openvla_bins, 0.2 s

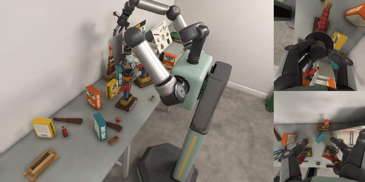R -156 -466 1514, -44 57 69, 44 -53 72, 62, tips 0 -41 145, 23 102 129, 0 39 147, -23 102 129. L -70 -146 1392, -4 77 63, -96 -20 18, 35, tips 0 23 143, 23 -20 145, 0 -30 146, -23 -13 143. Base. Camera 1095, 6 -77 -63

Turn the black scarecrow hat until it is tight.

128 128 128 128 128 128 126 128 128 128 128 128 128 128 128 128 128 128 128 129 127 128 126 160 154 40 128 128 128 128 128 128 128 128 128 128 128 128 128 128 128
